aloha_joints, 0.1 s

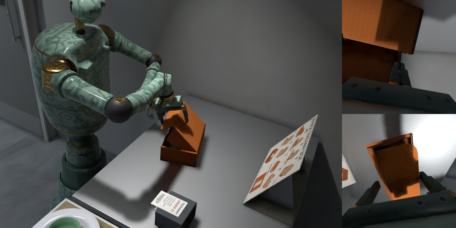R joints 89 26 -90 102 97 -94 16, 497 -55 167, 28 12 -95, -96 3 -28, 106. L joints 63 30 -100 114 12 -105 133, 508 87 119, 96 -2 -29, 2 100 -1, 2. Torso joints 386. Base. Camera 675 -1262 980, -13 83 -54, 98 20 6
[1.097, 0.518, -1.754, 1.996, 0.218, -1.825, 2.329, 0.02, 1.545, 0.456, -1.564, 1.788, 1.698, -1.633, 0.288, 0.97, 0.386, 0.000, 0.000, 0.000]

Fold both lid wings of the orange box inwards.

[1.097, 0.516, -1.751, 1.992, 0.225, -1.826, 2.327, 0.00, 1.546, 0.455, -1.563, 1.778, 1.710, -1.634, 0.280, 0.97, 0.386, 0.000, 0.000, 0.000]
